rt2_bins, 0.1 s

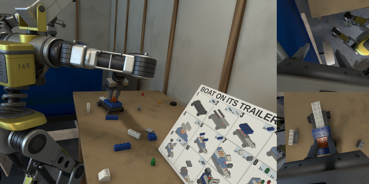R 329 -243 78, 16 29 -94, 89 -46 1, 31. L 309 223 312, 0 0 -100, -91 -42 0, 86. Base. Camera -548 -809 419, 87 41 -27, 45 -89 9

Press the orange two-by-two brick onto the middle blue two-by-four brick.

0 128 128 126 128 128 128 207 128 128 128 128 128 128 55 128 128 128
